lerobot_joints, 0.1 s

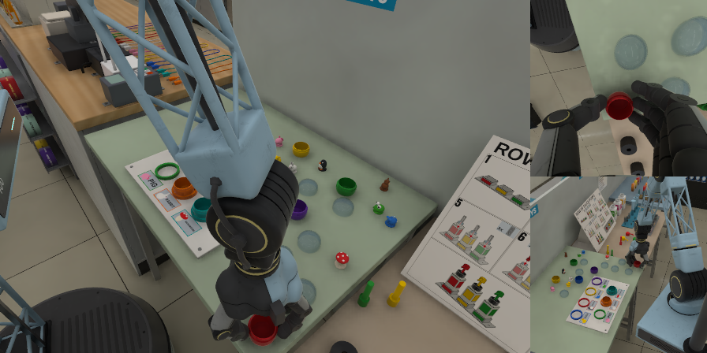R joints 40 38 -1 121 4 20 -45, 488 -355 29, 3 0 -100, 100 2 3, 41, tips 0 -31 175, 30 29 177, 0 33 178, -30 29 177. Torso joints 530. Base. Camera 381 -567 548, 35 67 -65, 90 -44 2
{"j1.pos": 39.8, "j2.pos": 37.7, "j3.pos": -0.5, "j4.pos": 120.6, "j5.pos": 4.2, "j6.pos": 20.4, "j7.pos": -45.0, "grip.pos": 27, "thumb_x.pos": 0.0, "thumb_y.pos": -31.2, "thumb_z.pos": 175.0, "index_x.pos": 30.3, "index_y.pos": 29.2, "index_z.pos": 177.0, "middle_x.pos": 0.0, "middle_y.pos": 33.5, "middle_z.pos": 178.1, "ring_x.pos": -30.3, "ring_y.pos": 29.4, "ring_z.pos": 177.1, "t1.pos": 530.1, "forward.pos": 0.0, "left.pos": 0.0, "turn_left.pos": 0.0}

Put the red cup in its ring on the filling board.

{"j1.pos": 39.7, "j2.pos": 37.7, "j3.pos": -0.5, "j4.pos": 120.6, "j5.pos": 4.2, "j6.pos": 20.4, "j7.pos": -45.0, "grip.pos": 17, "thumb_x.pos": 0.0, "thumb_y.pos": -23.5, "thumb_z.pos": 173.6, "index_x.pos": 30.3, "index_y.pos": 25.8, "index_z.pos": 177.2, "middle_x.pos": 0.0, "middle_y.pos": 25.0, "middle_z.pos": 177.2, "ring_x.pos": -30.3, "ring_y.pos": 26.0, "ring_z.pos": 177.2, "t1.pos": 530.1, "forward.pos": 0.1, "left.pos": 0.0, "turn_left.pos": 0.0}
